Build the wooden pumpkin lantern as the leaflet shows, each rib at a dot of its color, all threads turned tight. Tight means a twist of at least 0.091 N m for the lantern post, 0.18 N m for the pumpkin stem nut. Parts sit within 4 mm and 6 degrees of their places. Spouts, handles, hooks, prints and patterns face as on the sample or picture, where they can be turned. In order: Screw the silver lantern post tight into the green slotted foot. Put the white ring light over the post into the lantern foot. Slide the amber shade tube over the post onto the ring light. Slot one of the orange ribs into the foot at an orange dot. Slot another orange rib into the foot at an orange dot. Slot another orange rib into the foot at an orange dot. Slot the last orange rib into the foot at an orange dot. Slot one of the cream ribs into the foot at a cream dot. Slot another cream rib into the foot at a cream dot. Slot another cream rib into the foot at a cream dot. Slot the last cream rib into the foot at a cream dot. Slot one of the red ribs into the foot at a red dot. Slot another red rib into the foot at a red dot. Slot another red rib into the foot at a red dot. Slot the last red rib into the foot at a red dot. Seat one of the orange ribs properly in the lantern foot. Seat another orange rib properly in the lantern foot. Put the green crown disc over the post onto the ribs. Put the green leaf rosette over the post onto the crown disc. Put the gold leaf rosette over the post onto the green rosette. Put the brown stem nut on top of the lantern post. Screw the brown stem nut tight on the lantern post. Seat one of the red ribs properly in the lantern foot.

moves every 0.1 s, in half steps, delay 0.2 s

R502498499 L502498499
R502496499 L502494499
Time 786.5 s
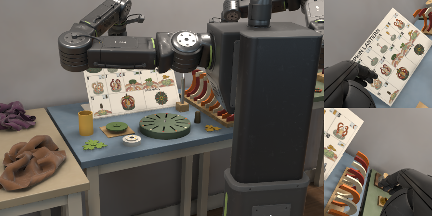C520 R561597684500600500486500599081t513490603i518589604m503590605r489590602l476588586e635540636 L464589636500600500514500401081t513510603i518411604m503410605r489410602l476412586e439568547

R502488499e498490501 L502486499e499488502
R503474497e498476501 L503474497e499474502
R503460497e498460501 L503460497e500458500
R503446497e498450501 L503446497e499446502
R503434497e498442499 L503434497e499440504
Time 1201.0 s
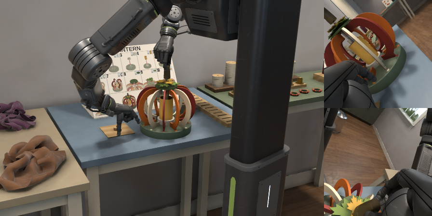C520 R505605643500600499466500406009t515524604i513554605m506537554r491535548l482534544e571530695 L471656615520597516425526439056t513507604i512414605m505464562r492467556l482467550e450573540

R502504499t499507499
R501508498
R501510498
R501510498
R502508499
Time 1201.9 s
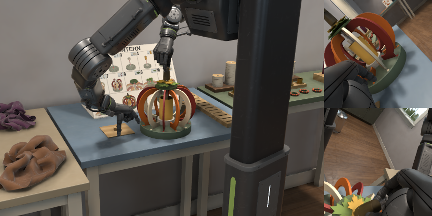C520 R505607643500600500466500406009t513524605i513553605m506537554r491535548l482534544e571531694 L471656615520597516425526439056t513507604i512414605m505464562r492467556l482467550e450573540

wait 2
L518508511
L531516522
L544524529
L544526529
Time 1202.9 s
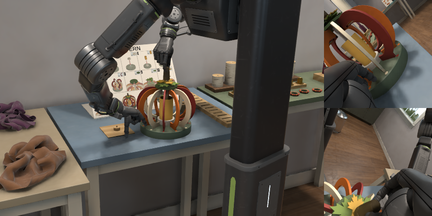C520 R505606643500600499466500406009t513524605i513553605m506537554r491535548l482534544e571531694 L477660620520597516425526439056t513507604i512414605m505464562r492467556l482467550e454577544

L502516501
L502510499
hold
Li501504501
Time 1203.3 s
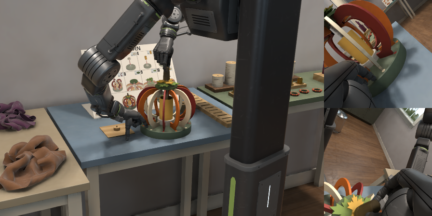C520 R505606643500600500466500406009t513523605i513553605m506537554r491535548l482534544e571531694 L478663621520596517425526439057t513507604i512412604m505464562r492467556l482467550e456579546

hold
Li501505502
hold
L502510499i501506502
L502514499
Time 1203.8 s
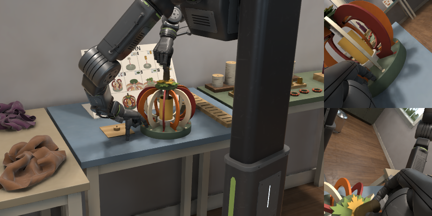C520 R505606643500600500466500406009t513523605i513553605m506537554r491535548l482534544e571531694 L478663621521596517425527440057t513507604i512412604m505464562r492467556l482467550e456579546

Li501506502
Li501507502
Rt501508498i500495499 Li501508502
Li501509502
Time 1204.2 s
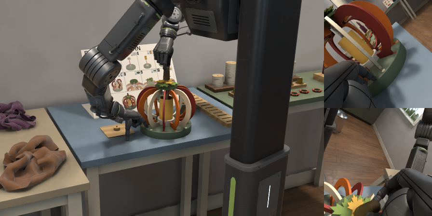C520 R505606643500600500466500406009t513523605i513553605m506537554r491535548l482534544e571531694 L478663621521596518425528440057t513507604i513411604m505464562r492467556l482467550e456580546

Li501509502
Li501510503
Ri501493498 Li501512503
Rt500499500i500501500m500500502r500500501l500500501 Li501514503
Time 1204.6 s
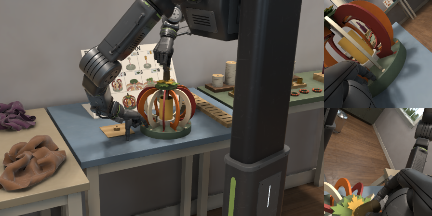C520 R505606643500600500466500406009t513524605i513554605m506537554r491535548l482534544e571531694 L478663621521596518425528440057t513507604i513412604m505464562r492467556l482467550e456580546

Rt500495500i500505500r500499502l500500502 Li501515503
Rt496496500i503505500m500500503 Li501516503
Rt491499500i508502500r500500502l500499502 Lt500499500
Rt487504500i512497500m500500502r500500502
Rt488506500i512494500
Rt495507500i506493500m500500501l501500501 Lt500498501
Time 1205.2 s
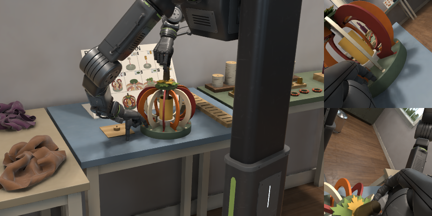C520 R505606643500600500466500406016t509520605i516558605m506537557r491535550l482534546e571531694 L478663621522596518425528440057t513508604i513413604m505464562r492467556l482467550e456580546

Rt502509500i499491499m500500501r500500501
Rt507510499i494490498m500500501
Rt509507500m500500501l500500501
Rr500500501 Lt499498500
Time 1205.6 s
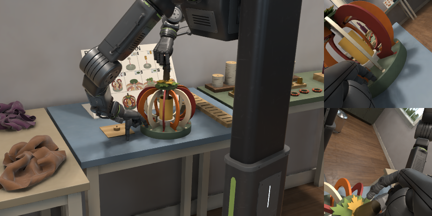C520 R505606643500600500466500406004t500527605i526550605m506537558r492535552l482533547e571531694 L478663621522596518425528440057t513508604i513413604m505464562r492467556l482467550e456580546

Rt508505499i496495498m500500501
Rt508505499i495495498
Rt510505498i495495497
Rt510506498i495495497
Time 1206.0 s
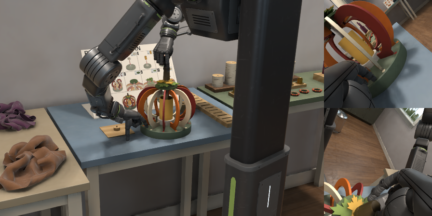C520 R505606643500600500466500406003t502528605i523549605m506537559r492535553l482533548e571531694 L478663621522596518425528440056t512507604i513413604m505464562r492467556l482467550e456580546

Rt511507498i495494498
Rt510508498i495494498 Lt500498500
Rt509509498
Rt505500500i497501500
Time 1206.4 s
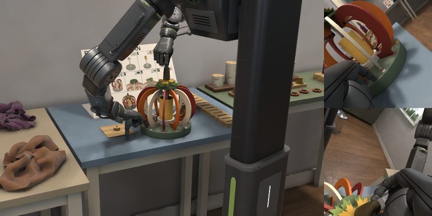C520 R505606643500600500466500406008t507524605i517552605m506537560r492535553l482533548e571531694 L478663621522596518425528440056t512507604i513413604m505464562r492467556l482467550e456580546

Rt504498500i499503500
Rt503496500i499505500 Lt501497500
Rt499497500i500504500
Rt493498500i505502500
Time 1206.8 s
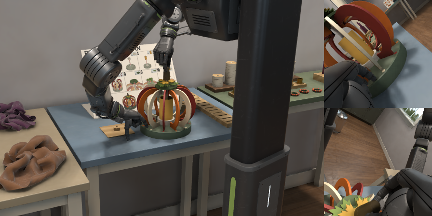C520 R505606643500600500466500406011t513522605i513554605m506537560r492535553l482533548e571531694 L478663621522596518425528440054t512505604i513413604m505464562r492467556l482467550e456580546

Rt487502500i511498500 Lt500502500
Rt486506500i513495500 Lt499504500
Rt491508499i509493499
Rt498509499i502492499 Lt499503500
